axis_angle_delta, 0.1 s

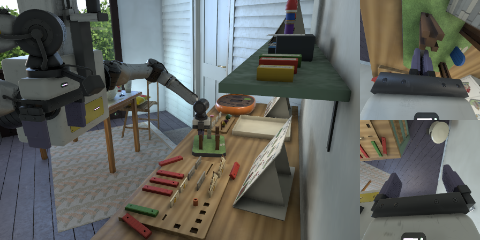R 312 -413 501, 0 0 -100, 0 -100 0, 94. L 376 605 74, 0 -1 -100, 99 16 0, 5. Base. Camera 664 -821 690, -26 91 -34, 96 27 -2

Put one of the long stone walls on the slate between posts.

left position: 0.0 0.0 -0.5; gripper: 0.0
base: 0.0 0.0 0.0
